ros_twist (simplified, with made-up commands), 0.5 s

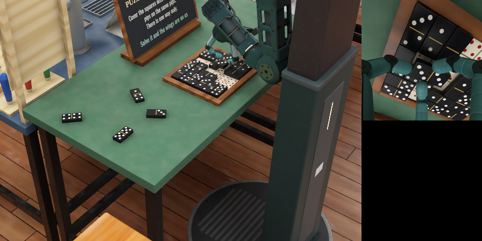R 257 -113 39, 1 -6 -100, 3 100 -6, 34, tips 0 -25 136, 23 13 137, -21 12 137. Base. Camera -661 1294 1168, 48 -60 -64, -78 -62 0

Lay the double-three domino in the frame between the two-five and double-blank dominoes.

twist: {linear: {x: -0.001, y: 0.003, z: -0.013}, angular: {x: 0.01, y: 0.01, z: 0.00}}
gripper: {position: 0.018}
thumb: {thumb_x: 0.000, thumb_y: 0.000, thumb_z: 0.000}
index: {index_x: 0.000, index_y: 0.000, index_z: 0.000}
middle: {middle_x: 0.000, middle_y: 0.000, middle_z: 0.000}
cmd_vel: {linear: {x: 0.000, y: 0.000}, angular: {z: 0.000}}
